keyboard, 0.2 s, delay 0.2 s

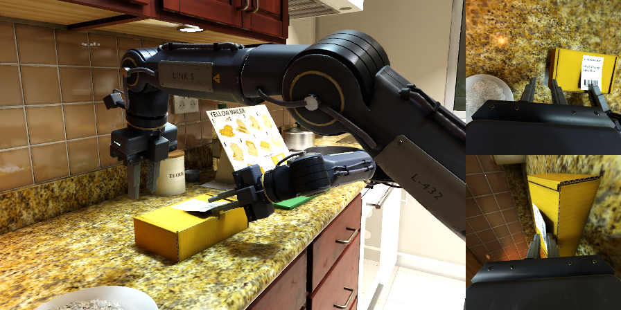R -43 256 770, -86 37 36, 30 93 -23, 12. L -172 181 649, -18 95 27, 63 -10 77, 30. Base. Camera 341, 0 19 98, 100 2 0

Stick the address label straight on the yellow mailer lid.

R> d32 r12 w4 L> d5 f3 w17 i1 j2
